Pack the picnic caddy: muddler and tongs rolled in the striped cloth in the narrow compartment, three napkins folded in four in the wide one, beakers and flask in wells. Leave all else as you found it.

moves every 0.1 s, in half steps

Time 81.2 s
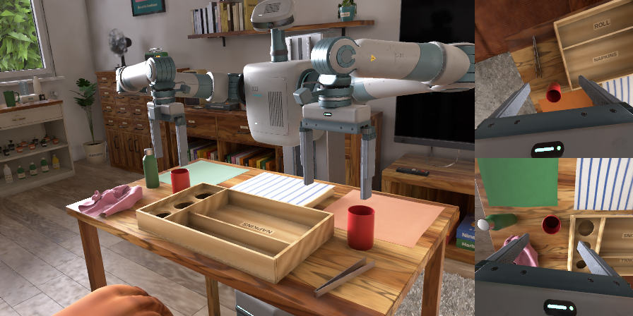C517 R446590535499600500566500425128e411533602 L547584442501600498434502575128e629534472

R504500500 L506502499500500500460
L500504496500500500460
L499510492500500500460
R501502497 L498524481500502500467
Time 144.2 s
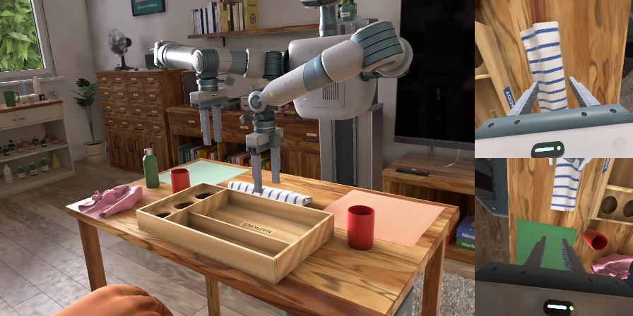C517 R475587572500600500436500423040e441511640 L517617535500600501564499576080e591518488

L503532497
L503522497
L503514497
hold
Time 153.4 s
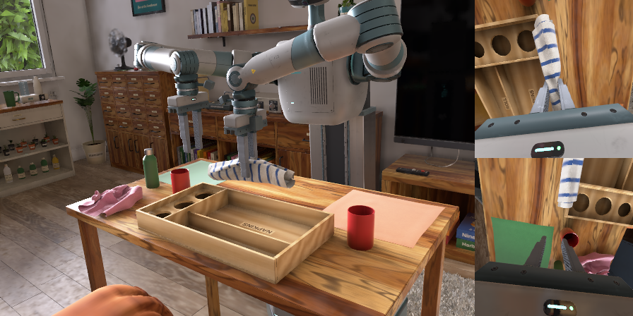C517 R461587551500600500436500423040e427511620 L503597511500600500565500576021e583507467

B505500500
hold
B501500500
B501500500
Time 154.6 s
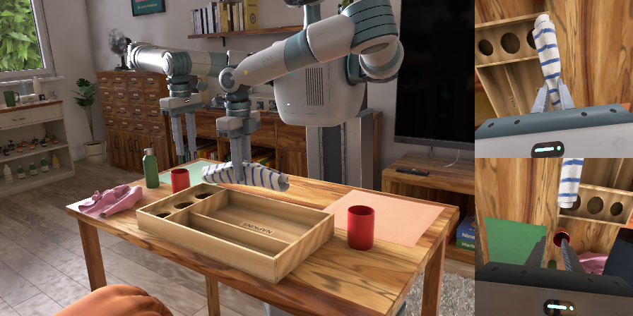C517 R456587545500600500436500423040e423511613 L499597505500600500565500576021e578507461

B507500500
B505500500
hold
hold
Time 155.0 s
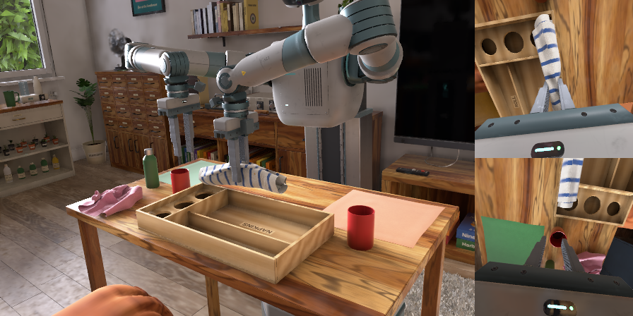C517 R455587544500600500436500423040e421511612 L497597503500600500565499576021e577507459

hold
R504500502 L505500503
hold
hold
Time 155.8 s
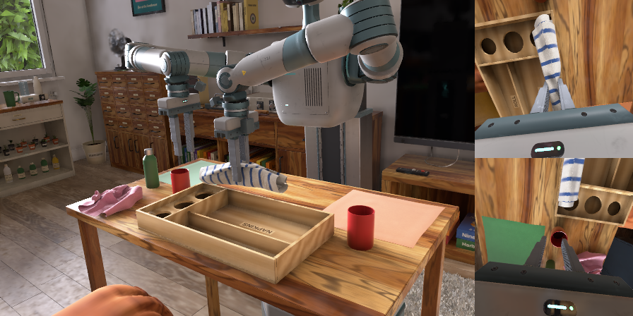C517 R455587544500600500436500423040e421511612 L498596502501600501565499576021e577507459

L502502443509502495500
L502502431511502494500
L503502422509502492500
L504502417511504491500
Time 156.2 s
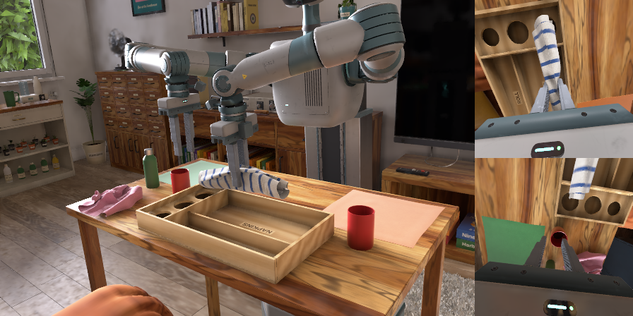C517 R455587544500600500436500423040e421511612 L498597492505600506565492575021e580511457

L502502415511504491500e441514520
L502502415511504491500e440512521
L501502416511502491500e432510525
L501502419511502491500
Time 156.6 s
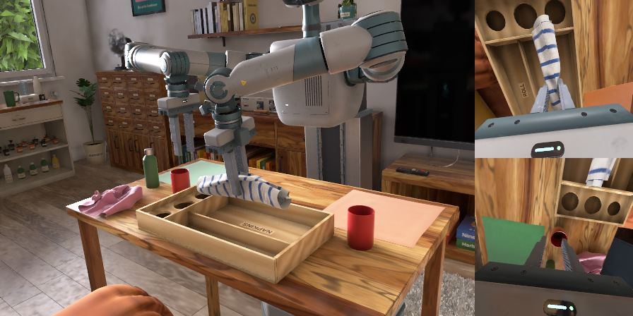C517 R455587544500600500436500423040e421511612 L497597479510599513566484573021e581514456

L497506422511502491500
L492512424511502491500
L481520430509502492500
L475526438509502492500
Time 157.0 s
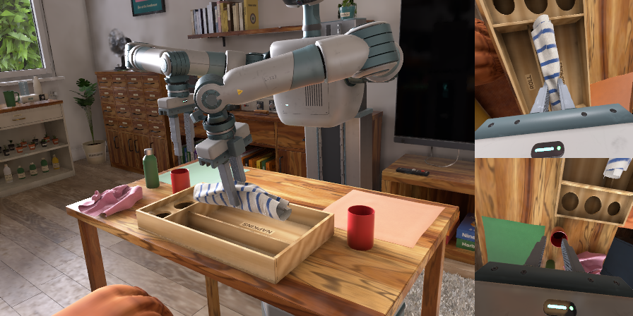C517 R455587544500600500436500423040e421511612 L496598466516597519566475571021e576520457

L471528449508502494500
L473528458506500495500
L480522470
L490514482502500499500
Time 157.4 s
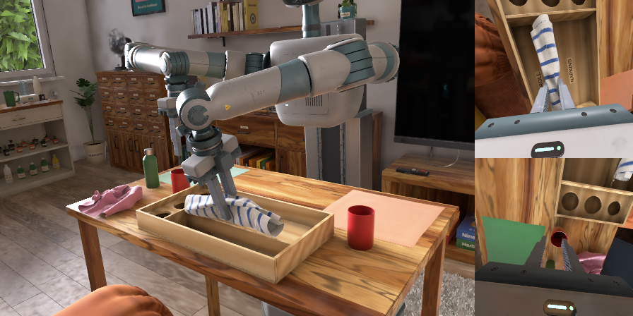C517 R455587544500600500436500423040e421511612 L491602459519595524565469570021e566526462

L498508491
hold
hold
hold
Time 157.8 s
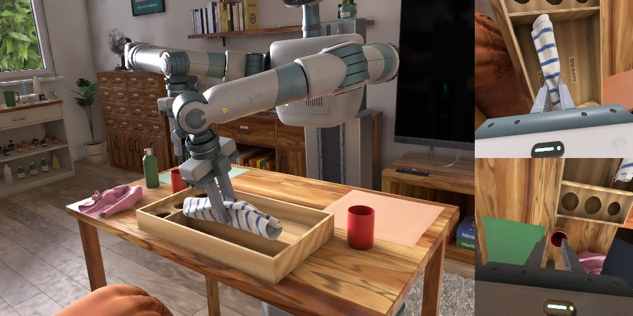C517 R455587544500600500436500423040e421511612 L490603457520595524565469569021e564527462

hold
hold
hold
L503500503
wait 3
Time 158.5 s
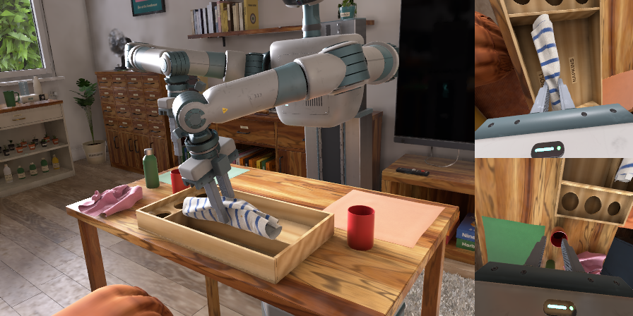C517 R455587544500600500436500423040e421511612 L490603458520595524565469569021e564527463

hold
L503502497
L502504496
L498506491498498501500
L494510487
L492512481497498503500
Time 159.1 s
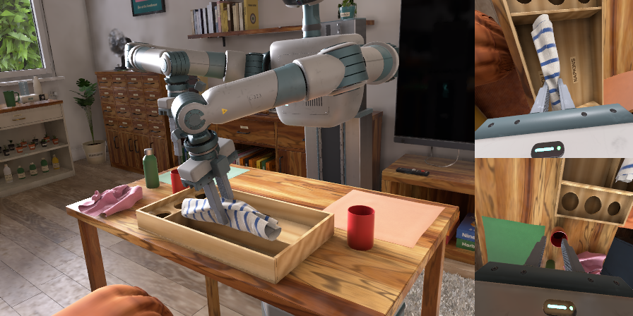C517 R455587544500600500436500423040e421511612 L489603457519595523565470570021e563528463

L491516479496498501500
L492518478496498501500
L493522482496498501500
L497528487497498503500e434510542
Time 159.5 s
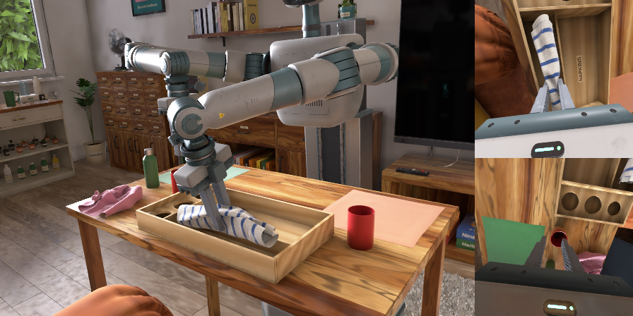C517 R455587544500600500436500423040e421511612 L487606453518596522564471571021e560530465

L501532494
L504536499
L505536503
L508534506
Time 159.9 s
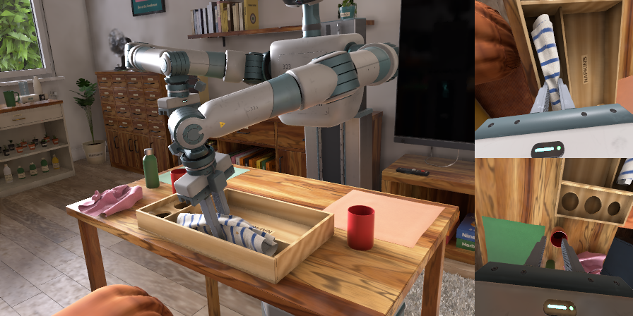C517 R455587544500600500436500423040e421511612 L487611453518596521564473572021e559532465

L510532510
L512528511
L515524511
L512516508
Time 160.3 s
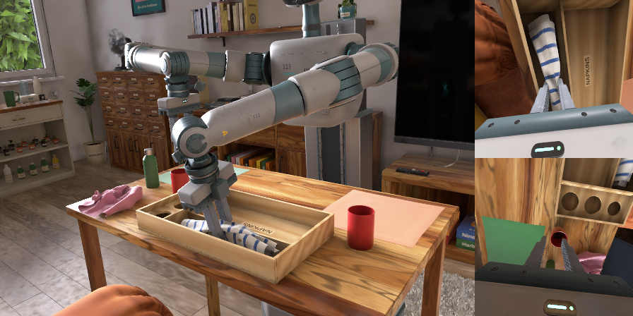C517 R455587544500600500436500423040e421511612 L488616454517596521564473572021e561534464

L508512506
hold
hold
hold
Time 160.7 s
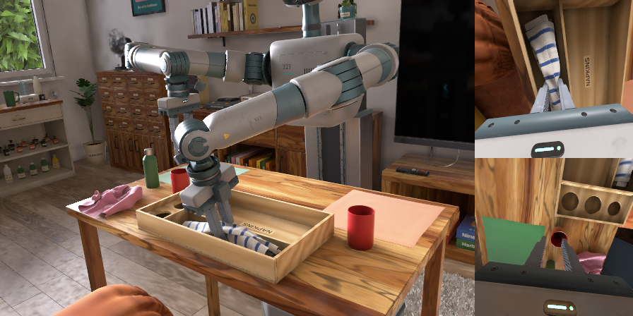C517 R455587544500600500436500423040e421511612 L488617455517596521564473572021e562535464

hold
L506502501500500500512
hold
L507502502497500503500
L507502505495500504500
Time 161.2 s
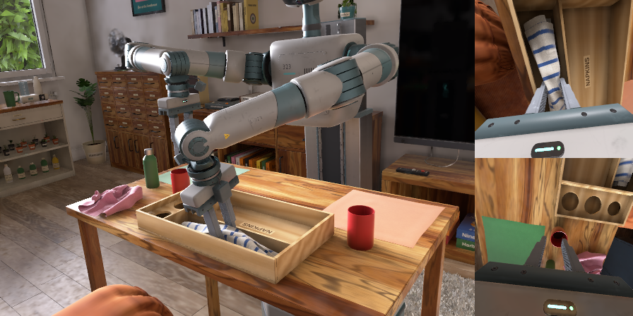C517 R455587544500600500436500423040e421511612 L488617455517596521564473572033e562535464

hold
L505502503497500503500
hold
hold
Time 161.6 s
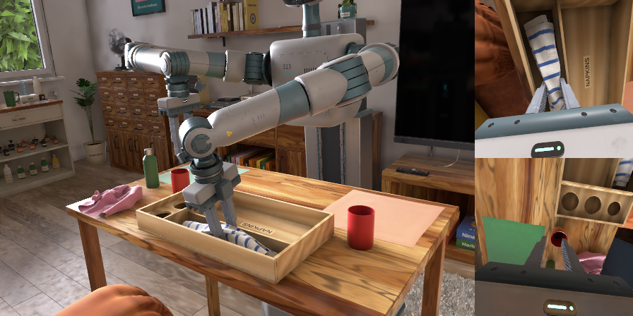C517 R455587544500600500436500423040e421511612 L489617455516597518564476573033e564534462

hold
hold
L504496499
L503486497498500501500
Re487520563 L501472494e450474528
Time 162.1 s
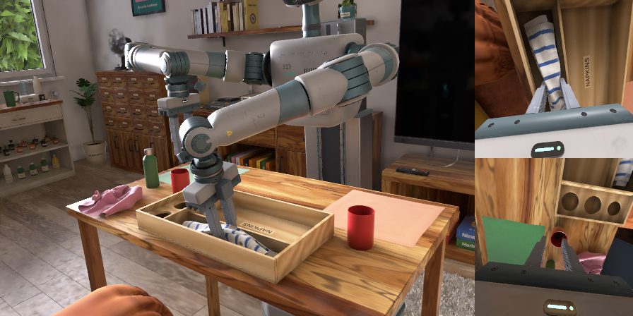C517 R455587544500600500436500423040e421511612 L489617455516597518564476573033e565533462

L498458494497500503500e452462530
L496452493495500504500
L495446494492500506500
L497446497491498508500
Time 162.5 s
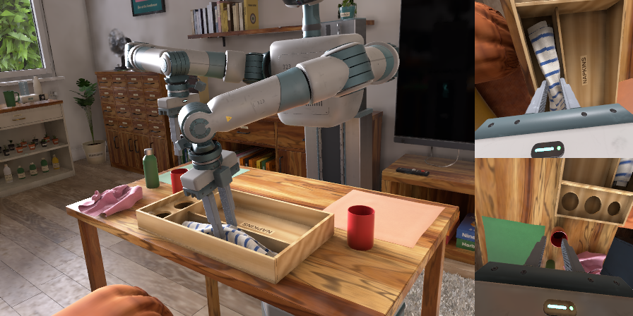C517 R455587544500600500436500423040e421511612 L488609454514598516565479573033e566527461

L500444500488498510500
L503444503486498511500
L504444505485498513500
L504444507485498513500
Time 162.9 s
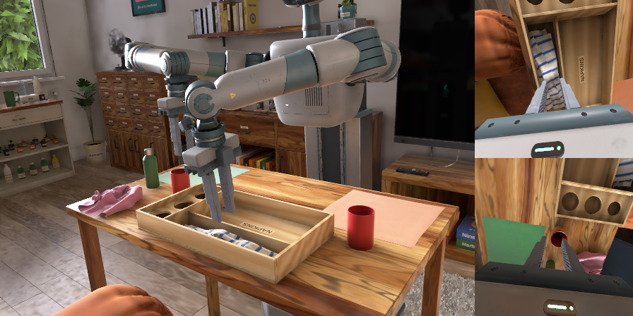C517 R455587544500600500436500423040e421511612 L487599455507599508565489575033e572520459

L502450506486498511500e480446519
L502458506489498512500e471450521
L503472503
L504484502495500504500
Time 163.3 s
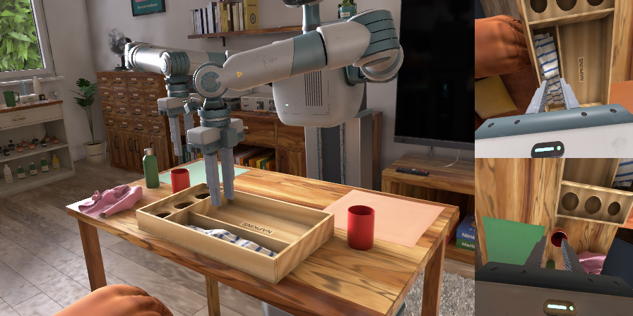C517 R455587544500600500436500423040e421511612 L487592456501600501564499577033e578513458

L503492500
L503498500498500501500
hold
hold
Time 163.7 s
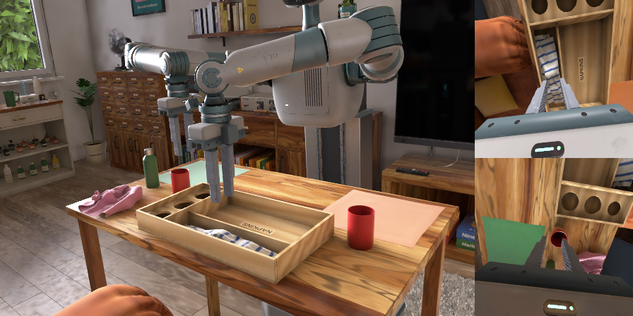C517 R455587544500600500436500423040e421511612 L487591456500600500564500577033e579511458

hold
R504502492500500500504 L505502496500500500511
R504502483 L508504494
R508506462 L514506489
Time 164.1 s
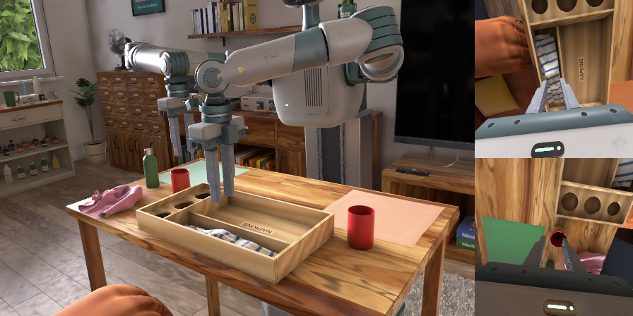C517 R455587544500600500436500423044e421511612 L488591456500600500564500577033e579511458

R511506441 L522508482
R516510416 L529510476
R518512399 L535510471
R519514388 L540512467
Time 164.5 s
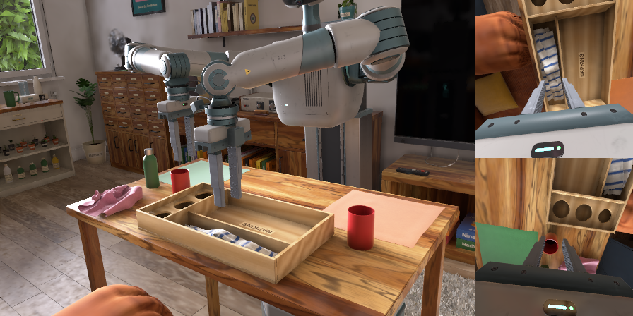C517 R457588532500600500436501423044e424512601 L491592453500600500564500577044e582513456

R518512384 L542512466
R520512383498500501500 L540512467
R520512383e517520455 L539512465
R518512381e522518451 L539512465
